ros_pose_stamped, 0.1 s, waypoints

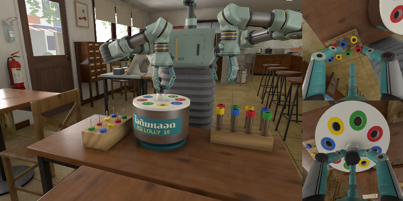R 440 -83 967, 0 0 -100, 74 67 0, 35, tips 0 -26 146, 21 12 146, -22 13 146. L 399 181 1009, 0 0 -100, 2 -100 0, 56, tips 0 36 146, 31 -18 147, -31 -18 146. Base. Camera 1276 107 1129, -93 -26 -25, -27 96 -1
right_pose: {position: {x: 0.4402, y: -0.0825, z: 0.9673}, orientation: {x: -0.408, y: -0.913, z: 0.000, w: 0.003}}
right_gripper: {position: 0.0348}
right_thumb: {thumb_x: 0.0000, thumb_y: -0.0257, thumb_z: 0.1458}
right_index: {index_x: 0.0215, index_y: 0.0120, index_z: 0.1459}
right_middle: {middle_x: -0.0223, middle_y: 0.0129, middle_z: 0.1459}
left_pose: {position: {x: 0.3990, y: 0.1806, z: 1.0091}, orientation: {x: 1.000, y: 0.010, z: 0.000, w: 0.000}}
left_gripper: {position: 0.0559}
left_thumb: {thumb_x: 0.0000, thumb_y: 0.0361, thumb_z: 0.1464}
left_index: {index_x: 0.0312, index_y: -0.0179, index_z: 0.1467}
left_middle: {middle_x: -0.0310, middle_y: -0.0180, middle_z: 0.1463}
base: {forward: 0.0000, left: 0.0000, turn_left: 0.000}

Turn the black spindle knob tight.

right_pose: {position: {x: 0.4401, y: -0.0831, z: 0.9673}, orientation: {x: -0.407, y: -0.913, z: -0.001, w: 0.003}}
right_gripper: {position: 0.0325}
right_thumb: {thumb_x: 0.0000, thumb_y: -0.0263, thumb_z: 0.1457}
right_index: {index_x: 0.0223, index_y: 0.0125, index_z: 0.1459}
right_middle: {middle_x: -0.0228, middle_y: 0.0131, middle_z: 0.1459}
left_pose: {position: {x: 0.3992, y: 0.1807, z: 1.0090}, orientation: {x: 1.000, y: 0.010, z: -0.002, w: -0.001}}
left_gripper: {position: 0.0564}
left_thumb: {thumb_x: 0.0000, thumb_y: 0.0364, thumb_z: 0.1462}
left_index: {index_x: 0.0314, index_y: -0.0181, index_z: 0.1467}
left_middle: {middle_x: -0.0308, middle_y: -0.0182, middle_z: 0.1464}
base: {forward: 0.0006, left: 0.0002, turn_left: -0.001}
